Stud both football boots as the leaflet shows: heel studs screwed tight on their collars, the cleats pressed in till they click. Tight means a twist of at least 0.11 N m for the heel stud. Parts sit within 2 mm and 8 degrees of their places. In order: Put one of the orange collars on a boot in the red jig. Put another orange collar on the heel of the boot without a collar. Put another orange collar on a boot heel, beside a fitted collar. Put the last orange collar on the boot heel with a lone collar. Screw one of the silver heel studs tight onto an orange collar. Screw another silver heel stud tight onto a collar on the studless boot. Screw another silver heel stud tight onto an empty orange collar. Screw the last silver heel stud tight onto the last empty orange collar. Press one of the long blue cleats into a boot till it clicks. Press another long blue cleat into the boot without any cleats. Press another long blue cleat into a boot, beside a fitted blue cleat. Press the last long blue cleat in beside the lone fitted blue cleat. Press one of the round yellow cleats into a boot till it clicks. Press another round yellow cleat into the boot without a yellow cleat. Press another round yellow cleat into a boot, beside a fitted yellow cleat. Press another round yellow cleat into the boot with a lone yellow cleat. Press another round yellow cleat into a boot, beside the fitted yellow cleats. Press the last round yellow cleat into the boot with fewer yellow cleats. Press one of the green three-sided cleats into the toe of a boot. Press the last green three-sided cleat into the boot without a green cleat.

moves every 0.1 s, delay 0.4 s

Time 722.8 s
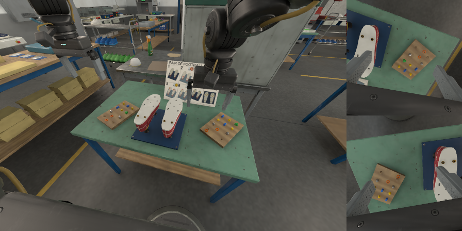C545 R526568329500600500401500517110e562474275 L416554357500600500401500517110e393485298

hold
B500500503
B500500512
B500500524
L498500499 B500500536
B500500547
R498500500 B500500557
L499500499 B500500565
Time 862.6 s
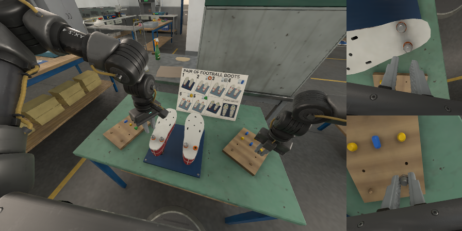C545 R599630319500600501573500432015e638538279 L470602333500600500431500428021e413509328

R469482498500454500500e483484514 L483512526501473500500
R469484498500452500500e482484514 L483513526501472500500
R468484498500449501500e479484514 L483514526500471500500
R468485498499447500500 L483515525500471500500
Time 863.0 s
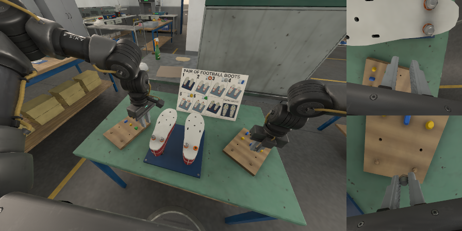C545 R588622319500600500597500476015e632530284 L464605343500600499457500410021e408513329

R467485498500445500500 L483515525500471500500
R467486498500444500500 L484515524501471500500
R467487498500443501500e475486513 L484515524501471500500
R467487498499442501500e473485513 L484516524501471500500
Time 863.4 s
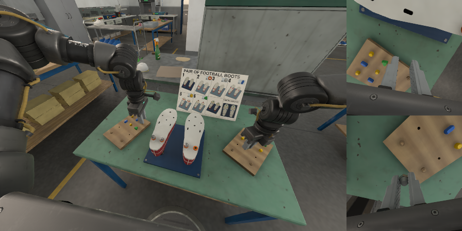C545 R576616318500600500591500541015e624524290 L457611353500600499493499400021e404519331

R467488497499444500500e473486513 L484516524500472500500
R466488497500444500500e473487512 L484517524500473500500
R465489498500444500500e472487512 L485518524500475500500
R466489498500446500500e472488511 L485518523500477500500
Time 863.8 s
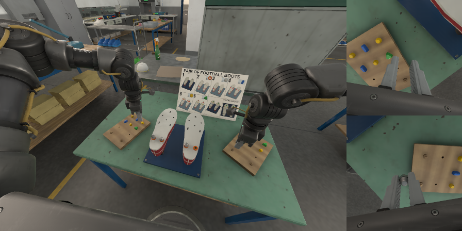C545 R563611317500600500538500592015e615518295 L451616363500600500532500405021e402525332

R466490498500448500500e471489510 L485519523501478501500
R466491498500450500500e471489509 L486519523501480501500
R466492498500453501500e470490508 L486520521501483500500
R465492498499456501500 L487519520500487500500
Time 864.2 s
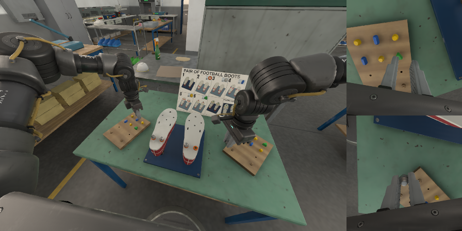C545 R550606316500600500466500594015e604513300 L445623372501600499562499421021e402531334

R466494498500460500500 L488519517500491500500
R467496498500465500500 L491517514
R470498497500471500500 L493514511
R474499498500479500500 L496511507501500500500
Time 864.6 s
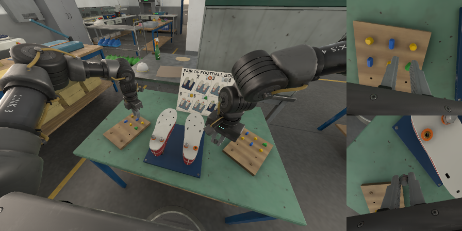C545 R537603316500600500417500555015e592509303 L440631380500600500579500438021e404538336

R480500498500486500500 L499508503
R485501499500493501500 L499505501
R490502499 L500502500
hold
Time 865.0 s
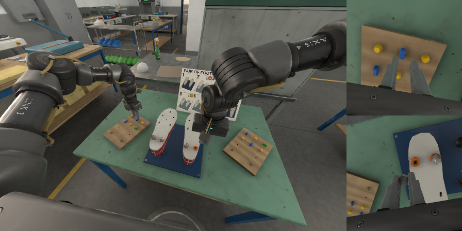C545 R525602315500600500402500518015e581508306 L437637385500600500581500441021e406542337

R498500500
hold
hold
hold
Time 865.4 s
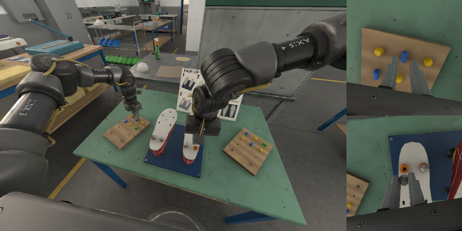C545 R520603315500600500401500512015e577509307 L437638385500600500581500441021e406543338

R500506498 L500505500
R500511497 L499510500
R500514497 L499513500
R500513499 L500512501
R500512499 L500511500
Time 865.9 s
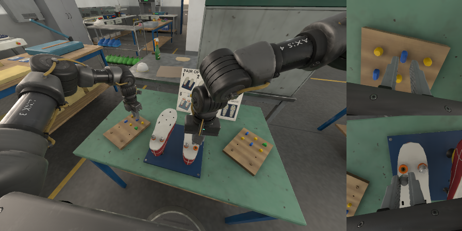C545 R520603315500600500401500512015e577509307 L437638385500600500581500441021e406544338

R500509499 L500508500
R500506500 L500505500
R500504500 L500503500
hold
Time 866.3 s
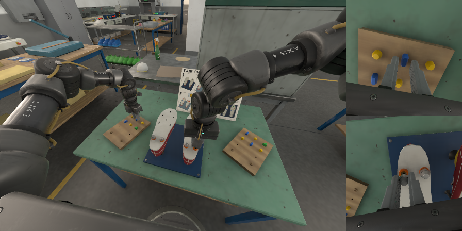C545 R520608314500600500401500512015e576513309 L436643385500600500581500441021e407547338

L500501500
hold
R499500499500500500500
hold
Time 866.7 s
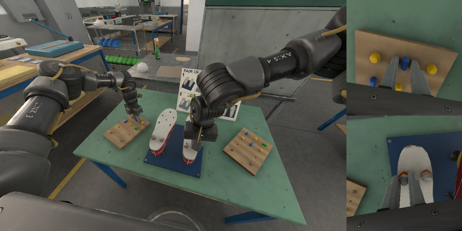C545 R520610314500600500401500512015e576514310 L436645385500600500581500441021e407548338

hold
R499501500500523500500e499500500
R499501500500547500500
R499501500500562500500
R499501500500563500500
R499501500500564500500
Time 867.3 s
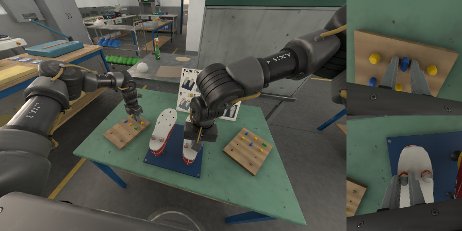C545 R520610314500600500402500519015e576514310 L436645385500600500581500441021e407548338

R499501500500565500500e501504502
R499501500500564500500
R499501500500564500500
R499501500500564501500
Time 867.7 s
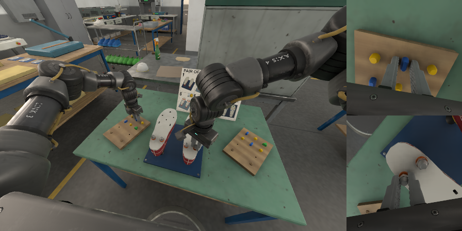C545 R520610314500600500448500585015e576516311 L436645385500600500581500441021e407548338

R499500500500564500500
R499500500500564500500e502505502
R499501500500563500500
R499501500501564500500e498497499
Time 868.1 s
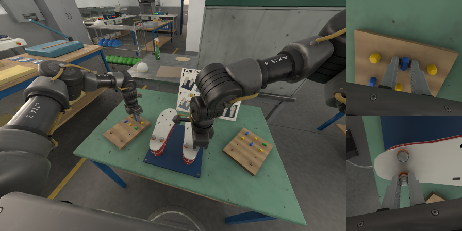C545 R520610314500600500529500596015e577518312 L436645386500600500581500441021e407548338

R500501500500564500500e497492497
R500501500500564500500
R500500500500564500500
R500500500500563500500e501504501
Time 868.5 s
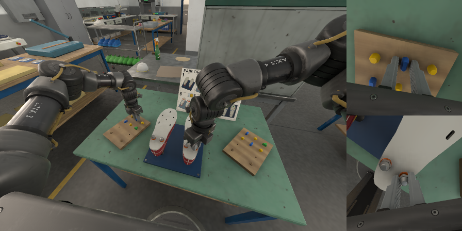C545 R520610314500600500591500542015e577519312 L436645386500600500581500441021e407548338

R500501500500563500500
R500501500500564500500
R500501499500564500500e499497499
R500501499500563500500e496491497
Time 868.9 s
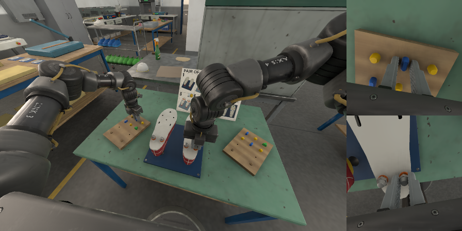C545 R520610314500600500592500460015e577518312 L436645385500600500581500441021e407548338

R499500499500563500500
R499500499500564500500
R499501499500564500500e501505502
R499501499500564500500
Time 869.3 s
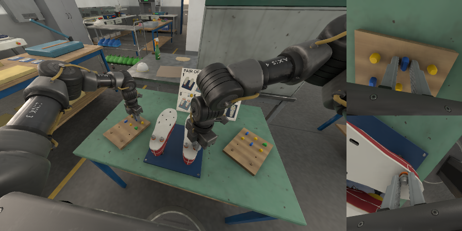C545 R520610314500600500531500405015e577517312 L436645385500600500581500441021e407548338

R499501499500560500510
R499501499500540500509
R499501499500518500500
R500500500
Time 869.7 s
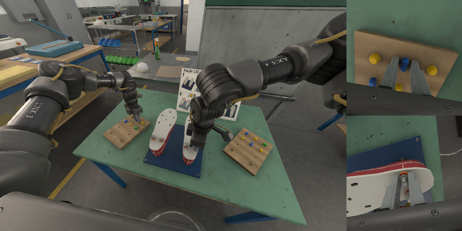C545 R520610314500600500449500414015e577518312 L436645385500600500581500441021e407548338

R500499500500496500500
R501498500500476500500e501495498
R500498500500453500500
R500499500500438500500
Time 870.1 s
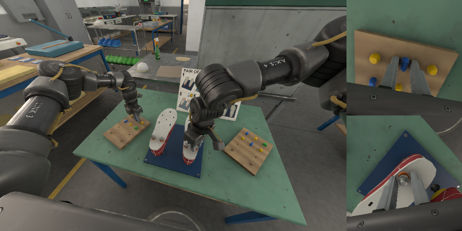C545 R520610314500600500422501437024e577520313 L436645385500600500581500441021e407548338

R499500500500435500500e499493498 L500500499
R500500500500434500500
R500499500500435500500
R500500500500434500500e499495498
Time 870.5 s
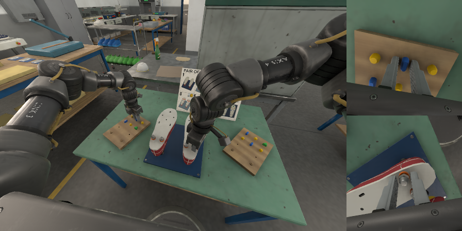C545 R520610314500600500462500407024e577518312 L436645386500600500581500441021e407548338

R501500500500435500500
R501500500500434500500
R500500500500435500500e498493497
R500500500500434500500
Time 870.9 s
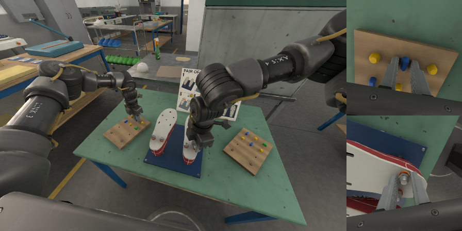C545 R520610314500600500546500411024e577516311 L436645385500600500581500441021e407548338

R500499500500434500500
R500499500500434500500
R500500500500434500500e497493497
R500500500500434500500
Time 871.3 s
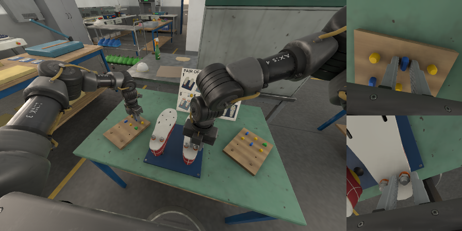C545 R520610314500600500598500479024e576514310 L436645385500600500581500441021e407548338

R500500499500435500500
R500500499500434500500
R500500500500434500500e498493497
R500500500500434500500
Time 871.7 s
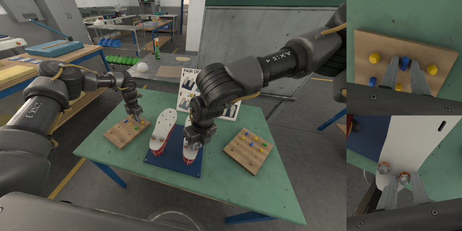C545 R520610314500600500579500561024e575512309 L436645385500600500581500441021e407548338

R500500500500435500500
R500500500500435500500e498494497
R500499500500434500500
R500499500500434500500
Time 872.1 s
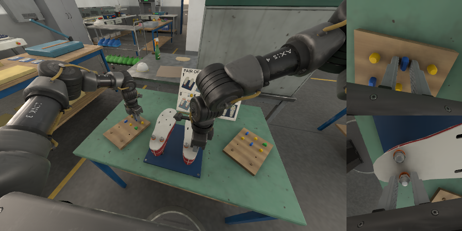C545 R520610314500600500503500600024e574509308 L436645385500600500581500441021e407548338

R500500500500438500476e498494497
R501500500500458500500
hold
hold
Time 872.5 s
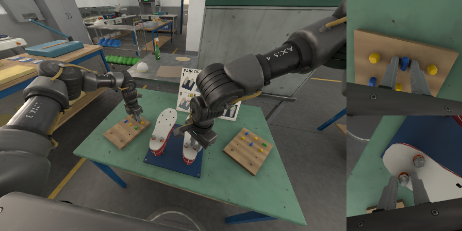C545 R520610314500600500426500567024e573507307 L436645385500600500581500441021e407548338

hold
hold
R499500500500504500500
R499500500500524500500
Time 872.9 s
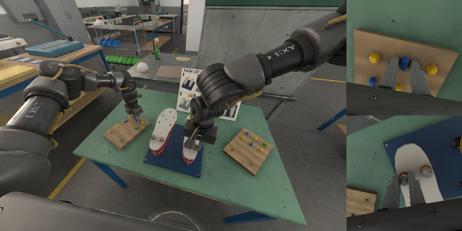C545 R520610314500600500407500536015e572506307 L436645385500600500581500441021e407548338

R499500500500547500500
R500500500500561500500e503505503
R500500500500565501500
R500500500500566501500
R500500500500566500500e503506503
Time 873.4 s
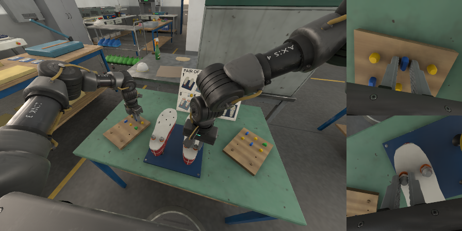C545 R520610314500600500415500553015e572507307 L436645385500600500581500441021e407548338

R500500500500565500500
R500500500500566500500e502504502
R500500500500566500500
R500500499500566500500
